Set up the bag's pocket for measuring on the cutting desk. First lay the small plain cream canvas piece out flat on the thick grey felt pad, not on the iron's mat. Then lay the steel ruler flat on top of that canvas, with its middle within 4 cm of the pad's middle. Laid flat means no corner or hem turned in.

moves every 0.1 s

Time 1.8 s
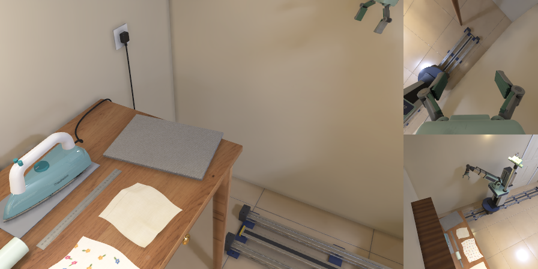C538 R638610538469595494474497596096e669568524

hold
B503500500
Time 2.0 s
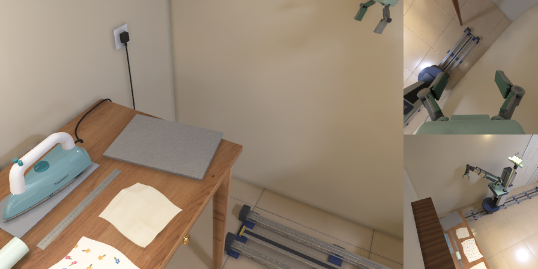C538 R638610538469595494474497596096e669568524

B511500500
B523500500
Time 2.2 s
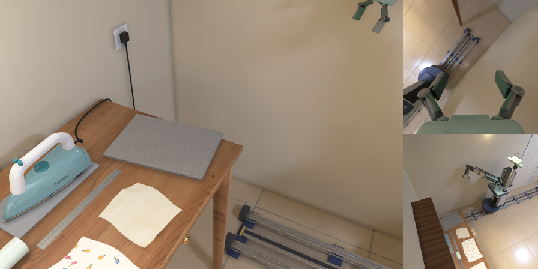C538 R636610539469595494474497596096e668568524

B534500500
B544500500
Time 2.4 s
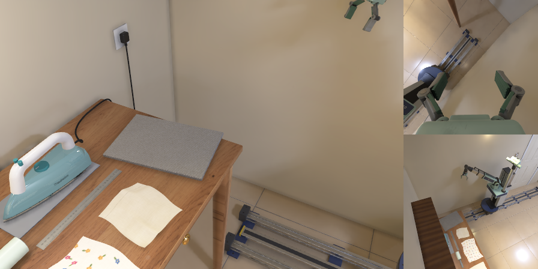C538 R629610543469595494474497596096e662568528

B552500500
B558500500
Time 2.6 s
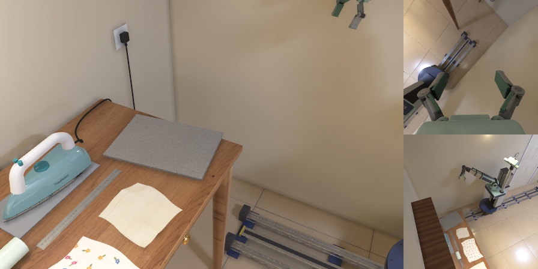C538 R618610549469595494474497596096e652568533

B563500500
B566500500
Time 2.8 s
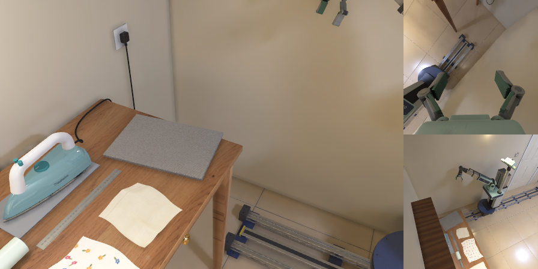C538 R606610555469595494474497596096e640568539

B567500501
B565500501
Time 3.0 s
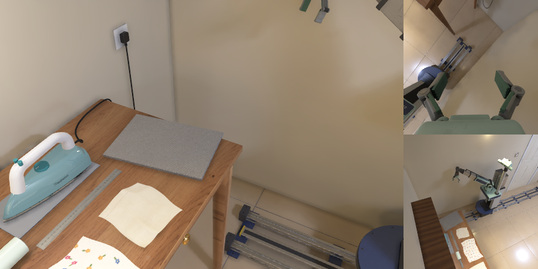C538 R593610562469595494473497596096e627568546

B562500500
B557500500
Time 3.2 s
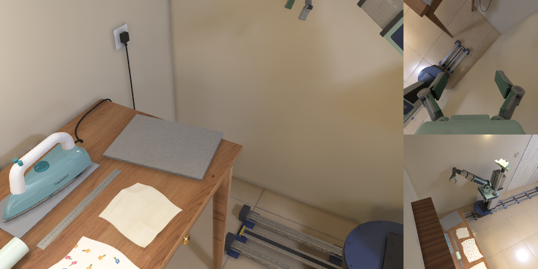C538 R581610568469595494474497596096e615568553

B550499500
B542499500
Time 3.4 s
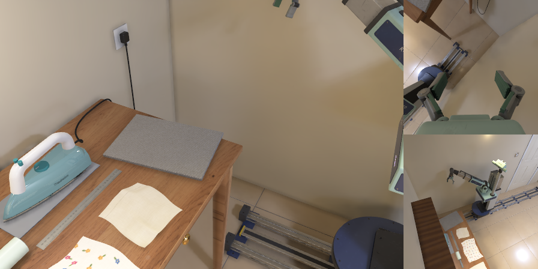C538 R572611574469595494473498596096e605568558

B532500500
B522501500
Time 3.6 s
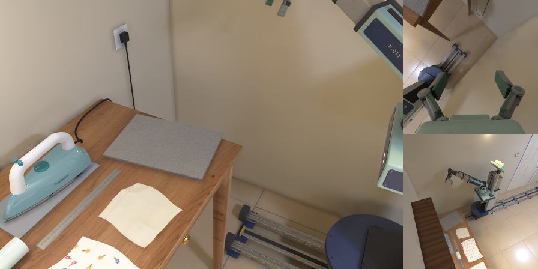C538 R566611577469595494473498596096e598568562

B510500500
hold
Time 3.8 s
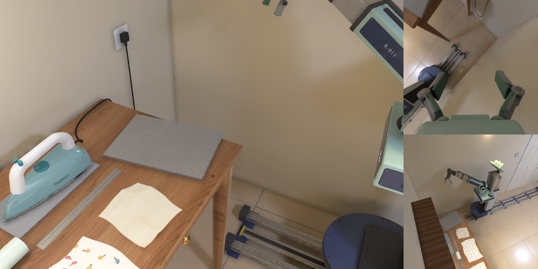C538 R565611577469595494473498596096e596568563

hold
hold
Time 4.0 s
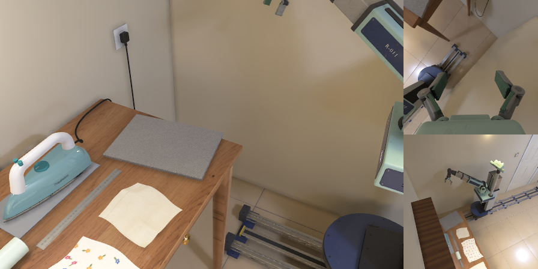C538 R565610577469595494473497596096e596568563

hold
hold
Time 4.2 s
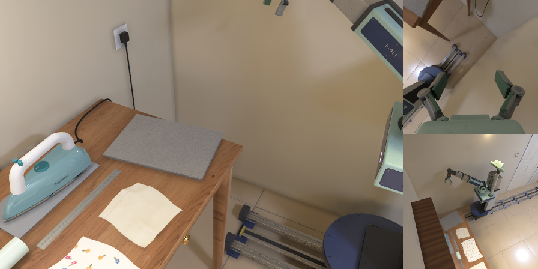C538 R565610577469595494473497596096e596568563

hold
R491502488
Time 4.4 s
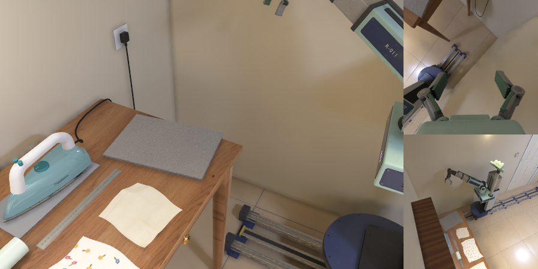C538 R565610577469595494474497596096e596568563

R481504474500500501494
R469507458
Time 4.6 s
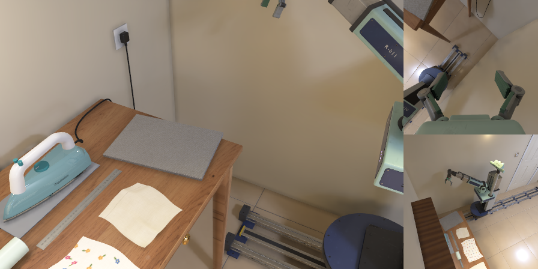C538 R561611572468595494473497596093e594568560

R463509450501500501490
R458511444500500501500
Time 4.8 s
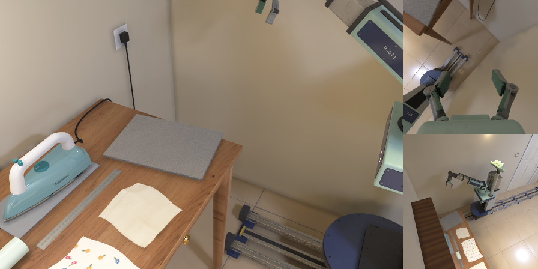C538 R554613563468595495474497596086e589570552

R456513440500499502496
R455515439
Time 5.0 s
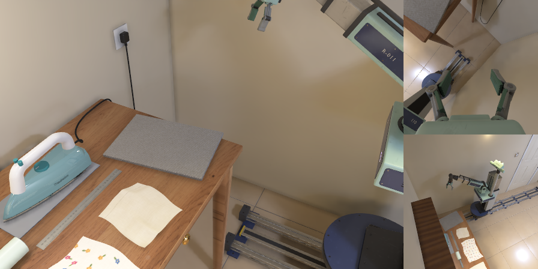C538 R546615552467594494473496596082e584572543

R455516438500499502496
R455518438499499502500
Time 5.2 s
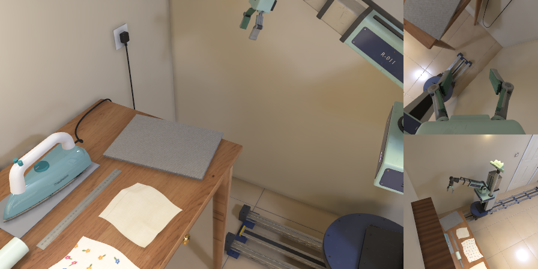C538 R538618541467594495473496596078e577574534

R455519438499499503496
R455519439
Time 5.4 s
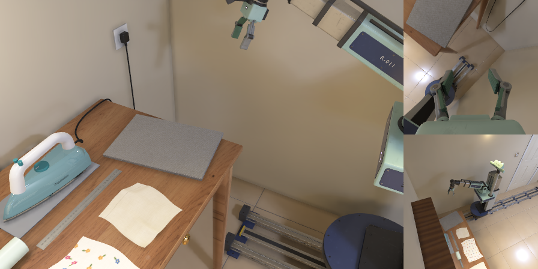C538 R531622530465594494472496596073e572578524

R455520439499499503496
R455521440
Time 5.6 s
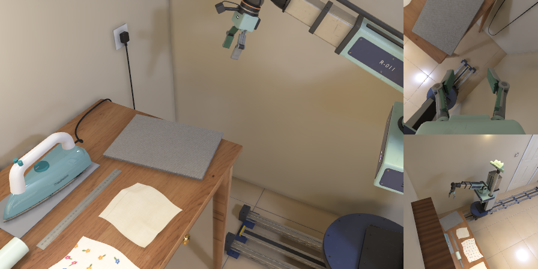C538 R523625519464593494472496596069e565581515

R456522440499499503496
R456523440499499503500
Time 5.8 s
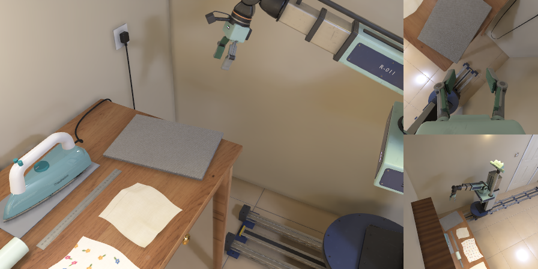C538 R515629509463593493472496596065e559584507

R456523440499498503496
R455524440499498503500
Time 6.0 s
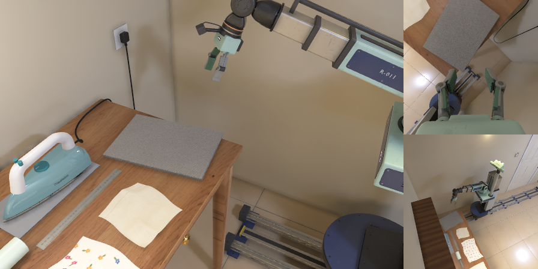C538 R507633498462592492471496596061e553588498

R455524440499498503497
R456525441498499503500
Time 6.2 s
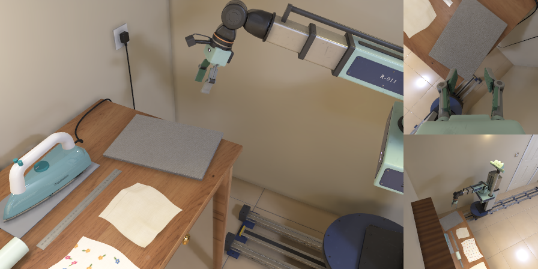C538 R499638487460591492470495595058e547592490

R456526441498499503496
R456526441498498503500
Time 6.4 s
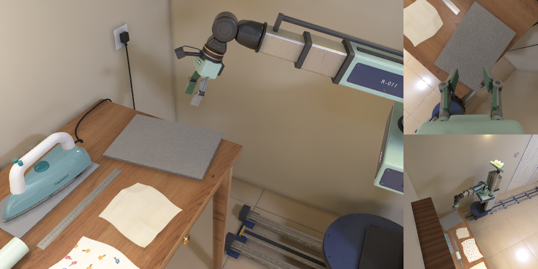C538 R492642477459591491469496595054e541595482

R455527441498498503496
R456527441498498503500
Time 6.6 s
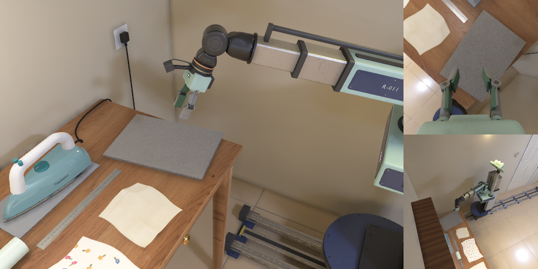C538 R484647466458590489468496595050e534600473

R456528441497498503496
R456528441497497503500
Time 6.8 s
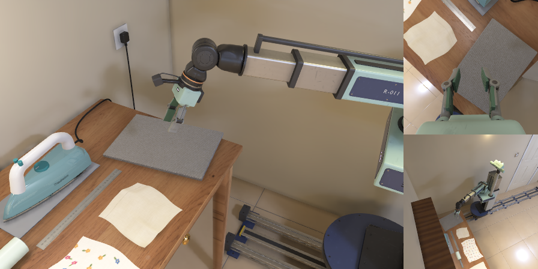C538 R476652456457589487467497594045e527604465

R456528442497497503497
R458528444
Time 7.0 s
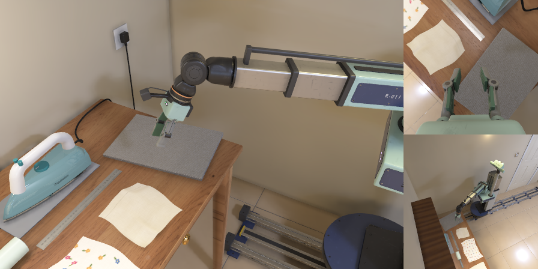C538 R468657446455588485465498594042e520609457

R461526447498498502500
R466523453498498502500
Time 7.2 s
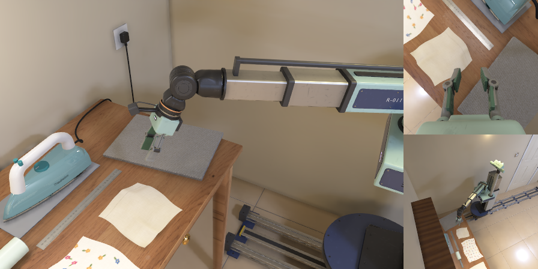C538 R462662436455588484465499593042e514613450

R472519461497498502500
R482512476
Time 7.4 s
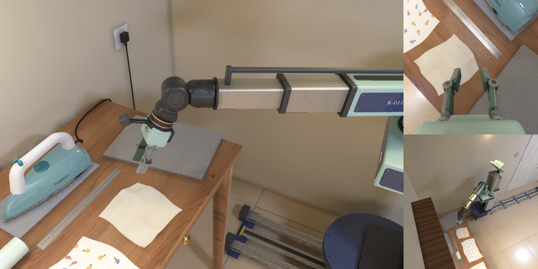C538 R457665429454587482463500593042e509617444

R492506489499499501497
hold
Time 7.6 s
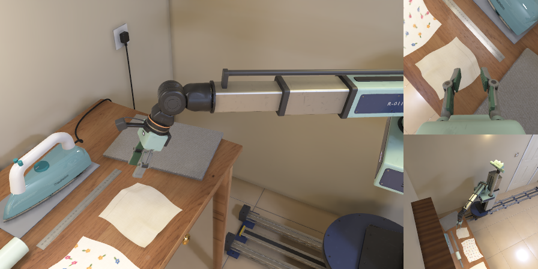C538 R456666428454587482463500593040e507618442

hold
R500500500
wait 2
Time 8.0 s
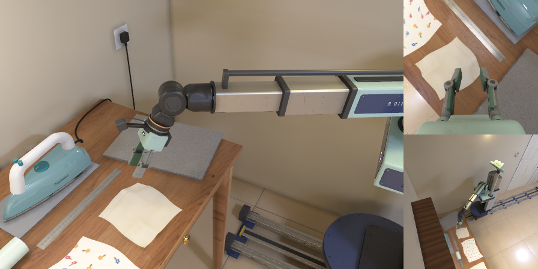C538 R456666428454587482463500593039e507618442

R498513499
R495527497
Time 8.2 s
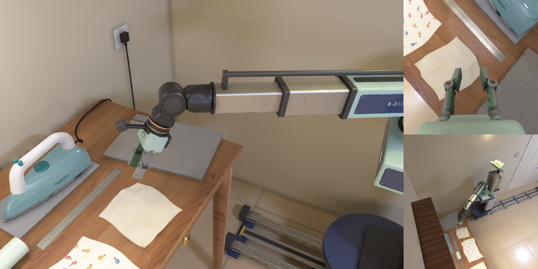C538 R455668428454587482463500593039e507619442

R493540495
R493541494
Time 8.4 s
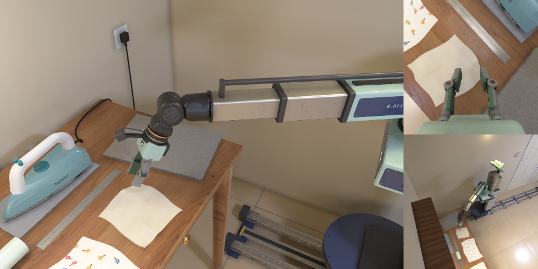C538 R454675427454587482463500593039e505625441

R495537496
R497530498
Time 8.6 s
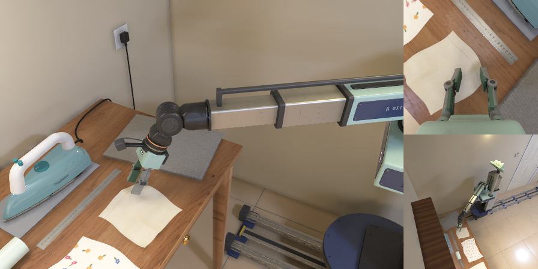C538 R453682426454587482463500593039e504631440

R499523499
R500517500
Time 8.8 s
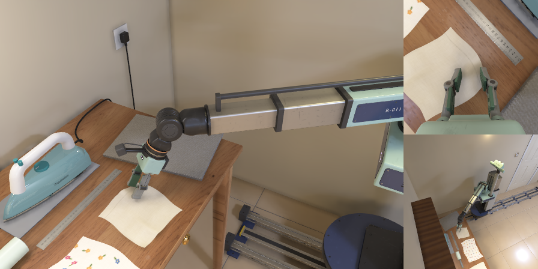C538 R453686426453587482463500593039e504635440

R500511500
hold
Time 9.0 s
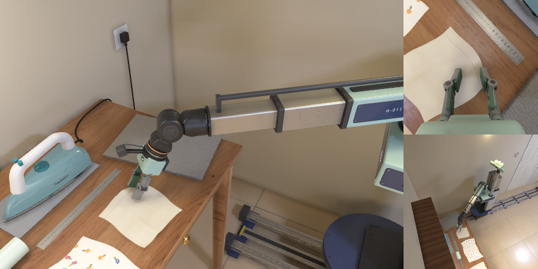C538 R453686426453586481463500593040e504636440

hold
R500505500
R500502500500500499490
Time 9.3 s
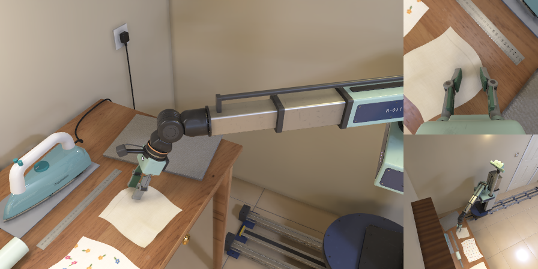C538 R453686426453586481463500593040e504636440

R500501500500500499490
R500501500500500499490
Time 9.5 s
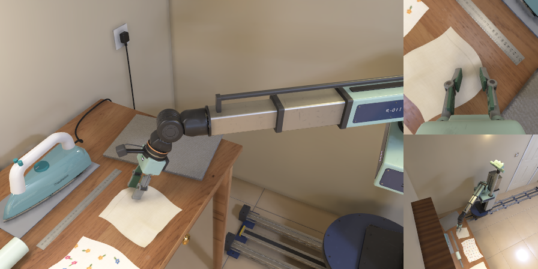C538 R453686426453586481463500593032e504636440

R500502500500500499490
R500502500500500500490
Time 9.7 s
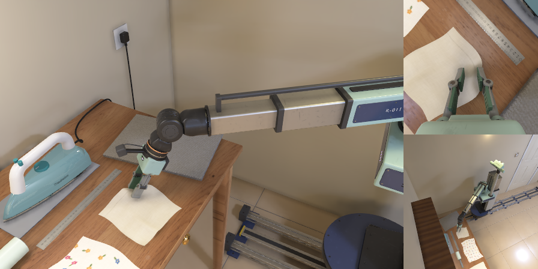C538 R453685426453586481463500593023e504635440

R500502500500500500490
R500502500500500500490
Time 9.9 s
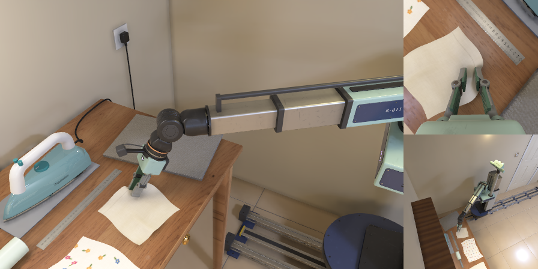C538 R453686426453586481463500593013e504636440

R499502500500500499494
hold
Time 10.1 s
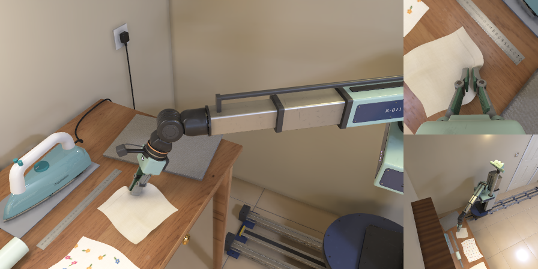C538 R453686426453586481463500593004e504636440

R500501500501500500497
hold
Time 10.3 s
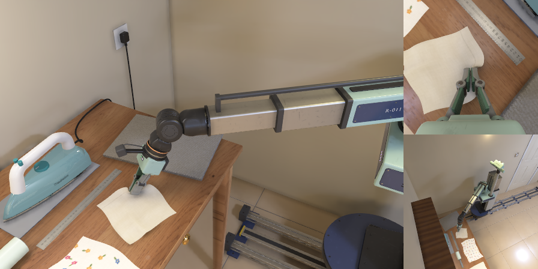C538 R453686426453587481463500593002e504636440

R500501500500500500505
R500499501
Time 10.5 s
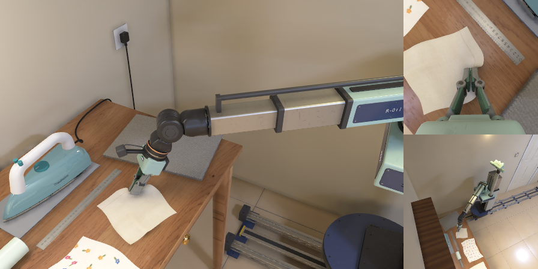C538 R453686426453586482463500593002e504636440

R500490501
R500478502
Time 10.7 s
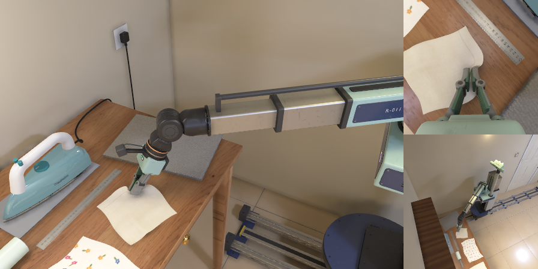C538 R453685426453586481463500593004e504635440

R501468507500500500497
R502465514
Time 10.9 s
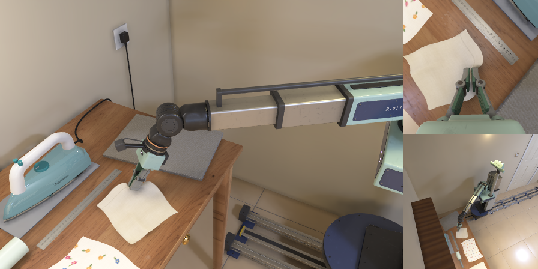C538 R453680427453586481463500593004e504630441

R503469521
R503478524500500500505
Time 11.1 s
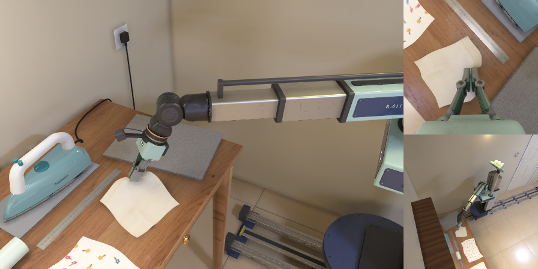C538 R454674430453586481463500593002e505625444

R502488518
R501495509
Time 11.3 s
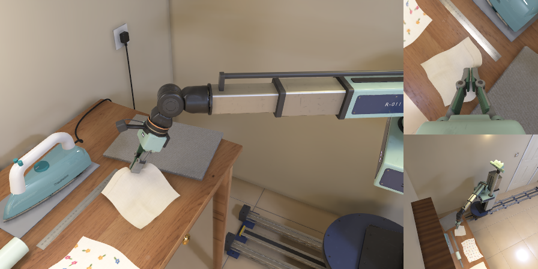C538 R454671434453586481463500593004e505623447

R500499502500500500497
hold
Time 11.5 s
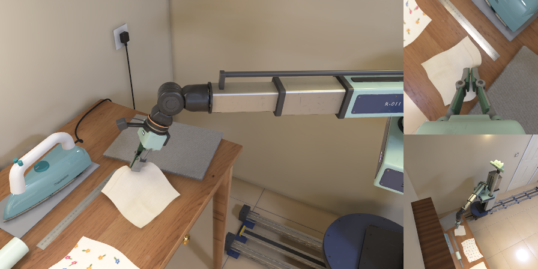C538 R454670435454586481463500593004e505622448

hold
R500500500500500500505
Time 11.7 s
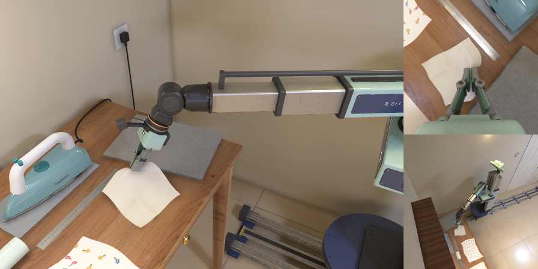C538 R454671435454587481463500593002e505622448

hold
hold
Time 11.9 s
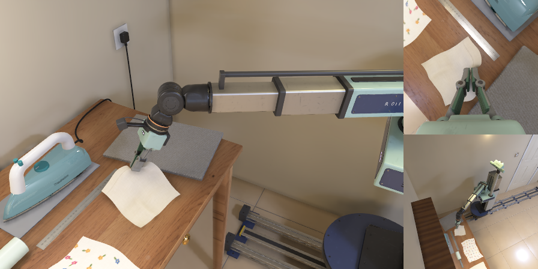C538 R454671435454587481463500593005e505622448

R500500500500500500497
hold
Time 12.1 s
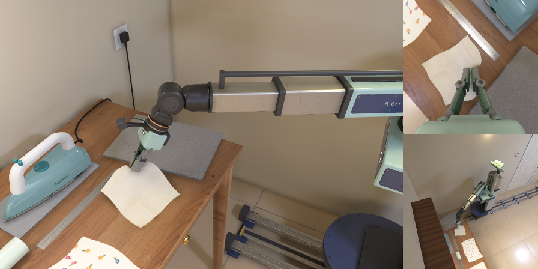C538 R454670435454587481463500593004e505622448

hold
R500500500500500500505
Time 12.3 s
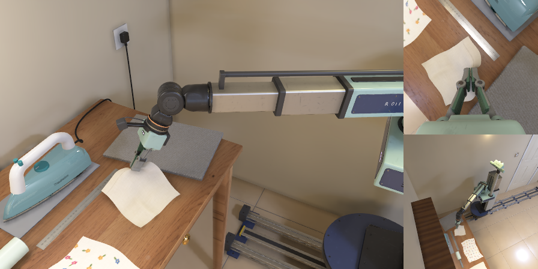C538 R454670435454587481463500593002e505622448

hold
hold
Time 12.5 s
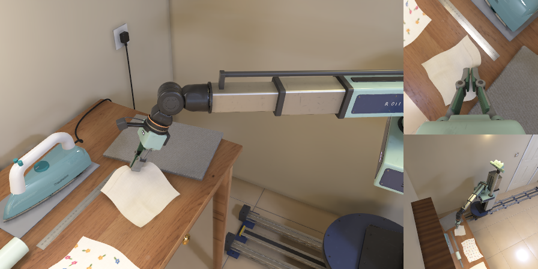C538 R454670435454587481463500593004e505622448

R500500500500500500497
hold
